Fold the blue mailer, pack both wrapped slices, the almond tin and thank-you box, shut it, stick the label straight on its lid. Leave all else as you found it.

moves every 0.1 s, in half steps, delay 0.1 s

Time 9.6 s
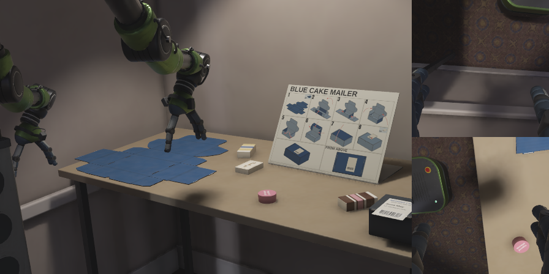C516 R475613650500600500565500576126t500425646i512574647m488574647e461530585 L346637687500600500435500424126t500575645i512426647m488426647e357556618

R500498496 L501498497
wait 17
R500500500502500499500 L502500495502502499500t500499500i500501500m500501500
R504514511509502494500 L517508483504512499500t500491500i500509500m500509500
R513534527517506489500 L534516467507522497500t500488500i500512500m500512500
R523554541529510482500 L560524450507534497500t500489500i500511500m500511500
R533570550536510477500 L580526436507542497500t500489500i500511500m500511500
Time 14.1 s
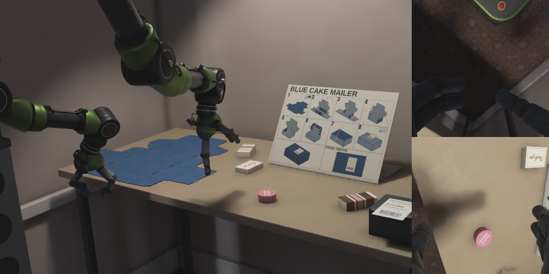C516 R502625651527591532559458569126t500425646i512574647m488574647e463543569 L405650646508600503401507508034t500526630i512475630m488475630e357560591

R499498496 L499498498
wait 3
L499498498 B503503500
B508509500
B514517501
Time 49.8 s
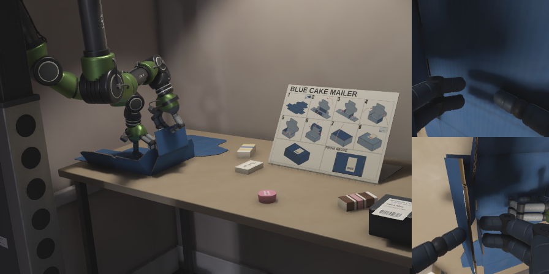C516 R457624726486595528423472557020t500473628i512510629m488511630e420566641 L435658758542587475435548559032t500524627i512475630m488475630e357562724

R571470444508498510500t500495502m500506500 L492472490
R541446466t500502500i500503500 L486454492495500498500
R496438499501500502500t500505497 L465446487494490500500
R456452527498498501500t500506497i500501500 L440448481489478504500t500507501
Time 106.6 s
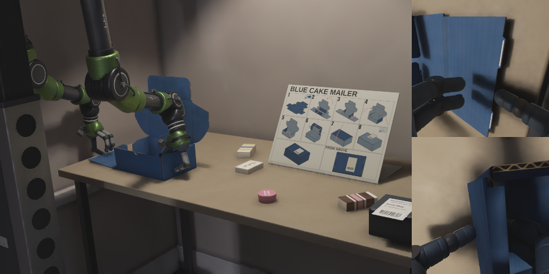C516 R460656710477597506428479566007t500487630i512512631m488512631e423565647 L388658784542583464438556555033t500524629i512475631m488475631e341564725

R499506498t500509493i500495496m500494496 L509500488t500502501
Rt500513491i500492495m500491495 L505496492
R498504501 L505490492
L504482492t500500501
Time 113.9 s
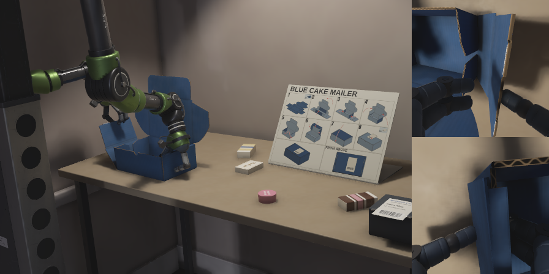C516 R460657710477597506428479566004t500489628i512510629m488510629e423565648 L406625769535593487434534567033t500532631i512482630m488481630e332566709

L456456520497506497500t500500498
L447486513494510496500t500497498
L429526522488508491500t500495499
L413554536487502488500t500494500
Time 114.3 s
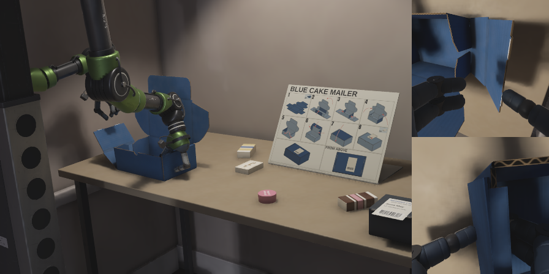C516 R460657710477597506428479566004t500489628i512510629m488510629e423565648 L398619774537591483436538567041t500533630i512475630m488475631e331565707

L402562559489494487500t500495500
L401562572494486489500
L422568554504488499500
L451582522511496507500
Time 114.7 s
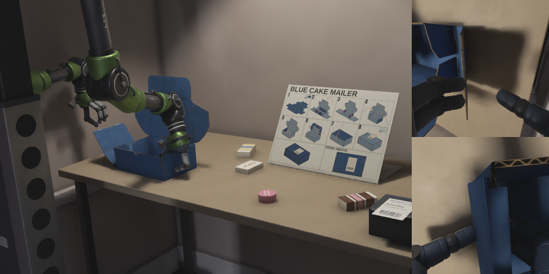C516 R460657710477597506428479566004t500489628i512510629m488510629e423565648 L384627782543587478439547563035t500527630i512475631m488475631e332565706

L481586482510506511500
L497582456505512507500
L494566455492510495500
L487552464481506482500
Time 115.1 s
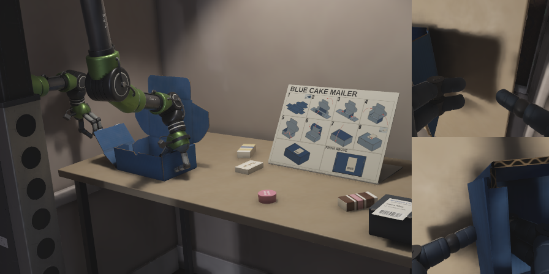C516 R460657710477597506428479566004t500489628i512510629m488510629e423565648 L378640783541589481437543565034t500527630i512475631m488475631e331565705

L487542477479502478500
L496536482484498478500
L500526487491498486500
hold
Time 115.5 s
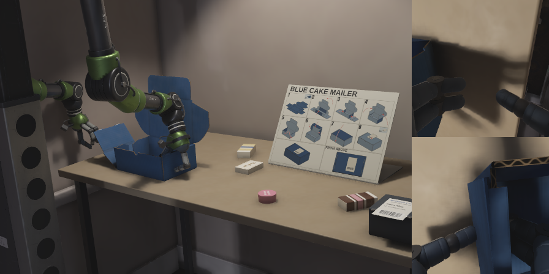C516 R460657710477597506428479566004t500489628i512510629m488510629e423565648 L377648778548583471444555562034t500526630i512475631m488475631e332565705

hold
hold
hold
L522500477497500499500
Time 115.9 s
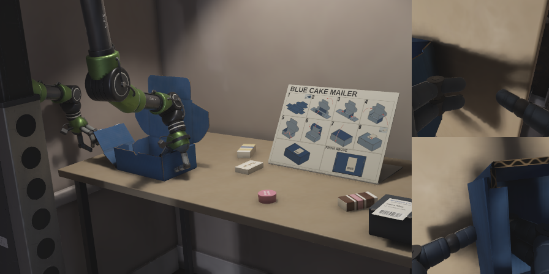C516 R460657710477597506428479566004t500489628i512510629m488510629e423565648 L377650777551581470445557561034t500526630i512475631m488475631e332565706

L544502456
L563502439497500497500
L569502432
L571502432498500494500
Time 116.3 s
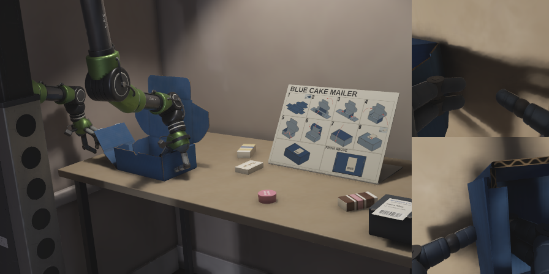C516 R460657710477597506428479566004t500489628i512510629m488510629e423565648 L384650771552580469445559560034t500526630i512475631m488475631e331565704

L570500430
L570486434
L567470437
L559454445
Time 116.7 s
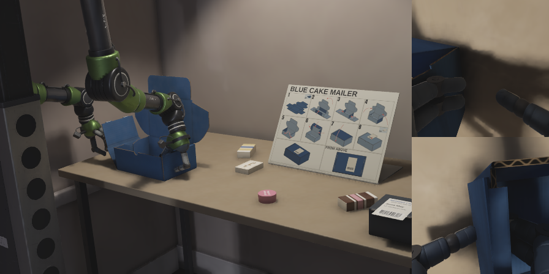C516 R460657710477597506428479566004t500489628i512510629m488510629e423565648 L395649760553579469446560560034t500526630i512475631m488475631e328565702

L552444449497500499500
L547440455m500499500
L547446455
L551464454499500503500i500499500
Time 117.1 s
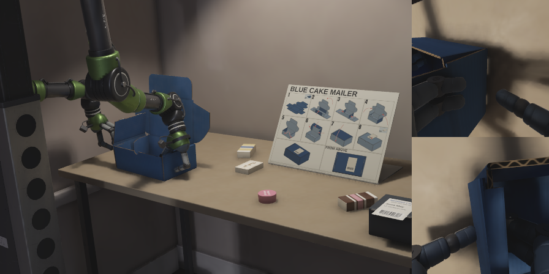C516 R460657710477597506428479566004t500489628i512510629m488510629e423565648 L404641753553578468446560559034t500526630i512476630m488475630e325565701

L552482451499500504500
L541494462
Li500495503m500499501
hold
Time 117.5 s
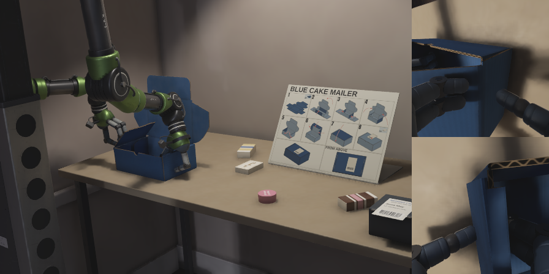C516 R460657710477597506428479566004t500489628i512510629m488510629e423565648 L411638746552579468445560559032t500526630i512479628m488476630e324565703

Li500493504
Lm500498502
Li500492505
Li500492505
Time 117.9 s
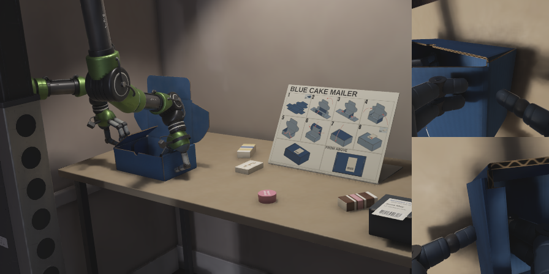C516 R460657710477597506428479566004t500489628i512510629m488510629e423565648 L412638745552579468445560559033t500526630i512478629m488475631e324565704

Li500492505
Li500492504m500500499
hold
L504508494503496509500m500501499
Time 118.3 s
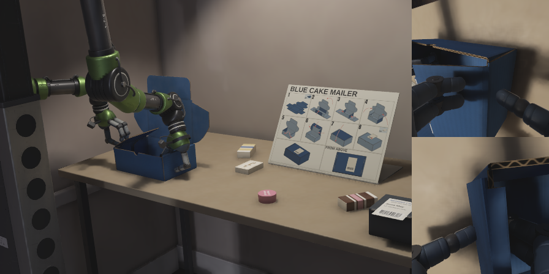C516 R460657710477597506428479566004t500489628i512510629m488510629e423565648 L412638745552579468445560559035t500526630i512474631m488474631e324565704

L509516490508494523500
L511520490509494531500
L509520490510494533500
L506518494509496531500i500498502
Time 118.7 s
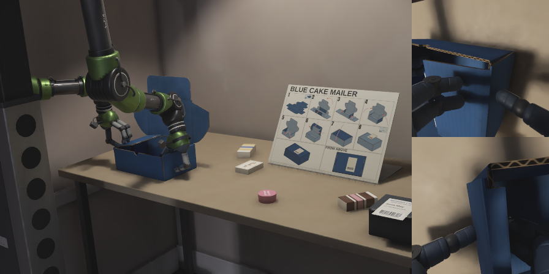C516 R460657710477597506428479566004t500489628i512510629m488510629e423565648 L413640744544585471438552559036t500526630i512471632m488475631e326565706

L502518495509498531500
L501518497508500529500i500501501
L499518498507500530500
L499520498504500528500i500503500
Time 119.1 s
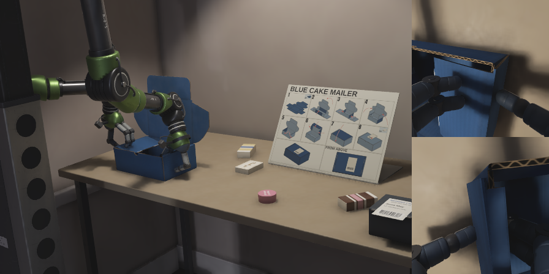C516 R460657710477597506428479566004t500489628i512510629m488510629e423565648 L413642744530592476430539560036t500526630i512471633m488475630e332566710

L499520498502500529500i500503498m500499501
L499520496502502529500i500503498
L499522498502502529500i500502498
L499522498504502528500m500500502
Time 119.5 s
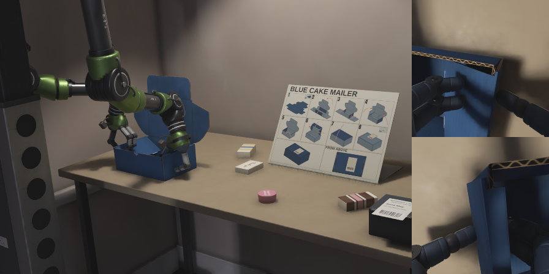C516 R460657710477597506428479566004t500489628i512510629m488510629e423565648 L413645743516596477425527561035t500526630i512474631m488474630e340565713

L497524499502502529500
L497530499502504533500
L499536498497506539500
L499538498494506543500m500503500
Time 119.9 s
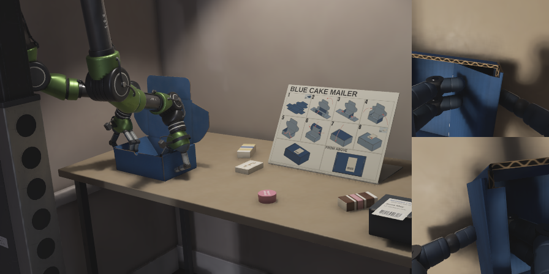C516 R460657710477597506428479566004t500489628i512510629m488510629e423565648 L413649743500598478423514562036t500527630i512475631m488473631e349564716

L499534498492508541500t500499500
L497524499493506532500
L497514497495504521500m500503499
hold
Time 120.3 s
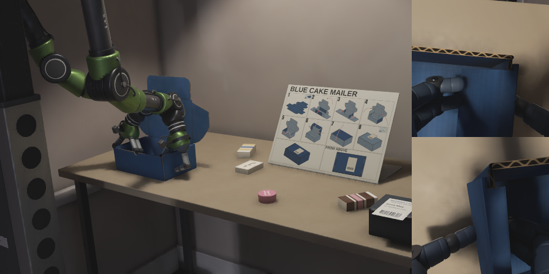C516 R460657710477597506428479566004t500489628i512510629m488510629e423565648 L413654743479594475424500565035t500527630i512475631m488474632e365560721

hold
hold
hold
L498500501t500499499i500501500
L497504503501500502500t500499500i500505500m500501500
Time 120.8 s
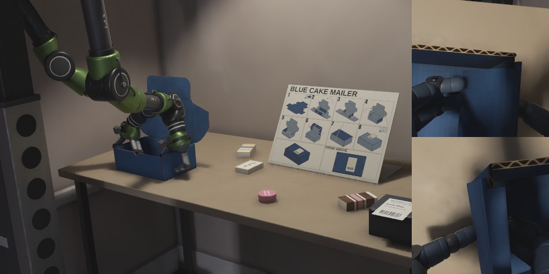C516 R460657710477597506428479566004t500489628i512510629m488510629e423565648 L412655743476593474424498565035t500527630i512475631m488475631e369558722

L493506505499502504500
L492508507i500505500
L489506506i500502500
L489504506t500491496i500506498m500506498
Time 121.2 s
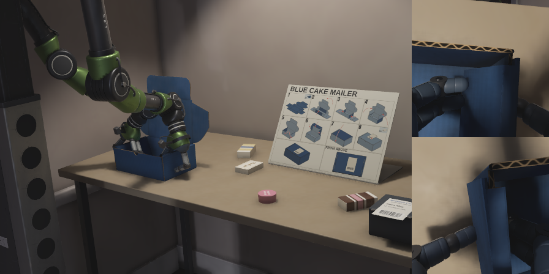C516 R460657710477597506428479566004t500489628i512510629m488510629e423565648 L412656744474593474425497566032t500526630i512479631m488475631e371557723

L491502505t500483490i500512494m500512494
L491502505t500479486i500517491m500517491
Lt500484489m500515492
L494500502t500484491i500517493m500516493
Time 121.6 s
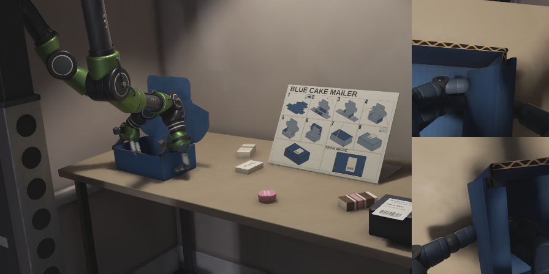C516 R460657710477597506428479566004t500489628i512510629m488510629e423565648 L411656744474593474425497566019t500517625i512482628m488481628e371557723

Lt500486493i500514495m500513495
L499498498i500512497m500509498
Lt500488495i500511497m500508498
L501498497m500509497
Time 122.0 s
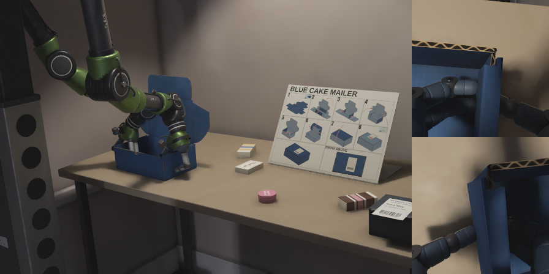C516 R460657710477597506428479566004t500489628i512510629m488510629e423565648 L410656745474593474425497566005t500512623i512490627m488490626e370557724

Lt500486494i500512495m500510495
Lt500485492i500513494m500511493
Rt500509496m500490494 Lm500512492
Lt500486492m500512492
L501504497t500489495i500510495m500510494
L501510497t500491496i500509496m500508494
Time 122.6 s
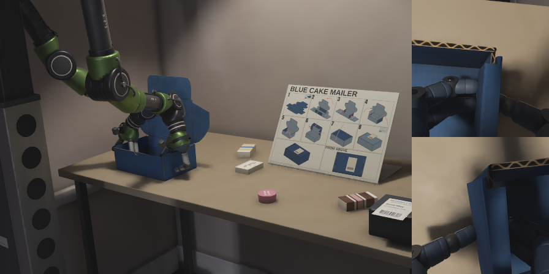C516 R460657710477597506428479566004t500489628i512510629m488510629e423565648 L410656745474593474425497566004t500511626i512490629m488490628e370557724

L501514497t500493497i500507497m500507495
L501520497t500494498i500506498
L501522497i500505498m500506496
L501522497t500493497i500506497m500503500
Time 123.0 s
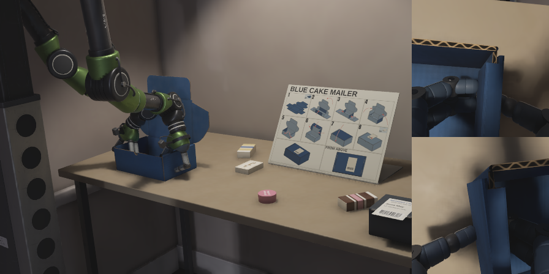C516 R460657710477597506428479566004t500489628i512510629m488510629e423565648 L410657745474593474425497566004t500512626i512491629m488490627e371557724

L499520498t500493497i500505498
L499520496m500502501
L499520496t500494497
L499520496
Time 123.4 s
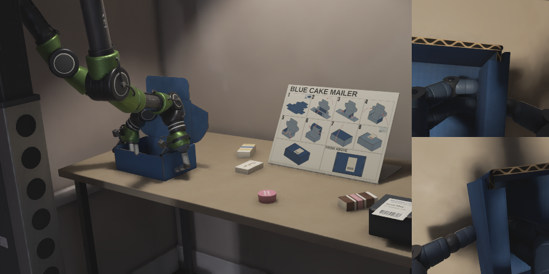C516 R460657710477597506428479566004t500489628i512510629m488510629e423565648 L410658745474593475425497566005t500512627i512491629m488491628e373556724

Lt500494498
L496518495
hold
hold
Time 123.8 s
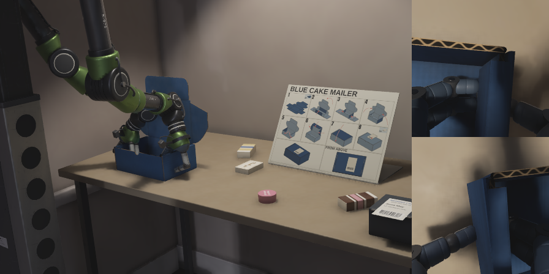C516 R460657710477597506428479566004t500489628i512510629m488510629e423565648 L411659746475594476425497566005t500513627i512491629m488491628e373556724

R500500500500498500500t500507496i500493496m500493496 L493510492492498503500t500495498i500503499m500501500
R503498497500496500500t500503499i500498499m500497499 L491500493490498502500t500498500i500501500
R503494497t500499500i500501500m500501500 L491494493492498501500t500501500i500499500m500499500
R501486497502498499500t500498500i500502500m500502500 L491486493496498499500t500502500i500498500m500498500
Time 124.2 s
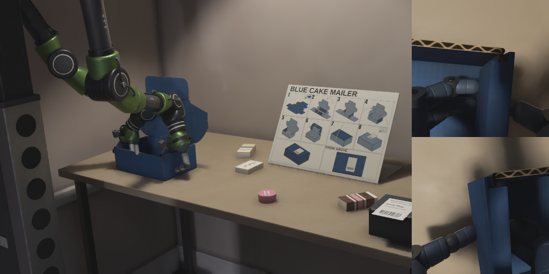C516 R460656710477597506427479566005t500489628i512511630m488511630e423565648 L411659745476594475424498565006t500514627i512491629m488491628e372557724

R501470496507498495500t500496500i500502499m500503499 L492468495508498493500t500503500i500497500m500497500
R499450496513500489500t500496500i500503499m500503499 L494446496519498482500t500504500i500496500m500496500
R497428497518500485500t500493501i500507500m500507500 L494422496529500475500t500505501i500491500m500493501
R497412497519500482500i500508501 L494404496534500471500i500490500m500494501
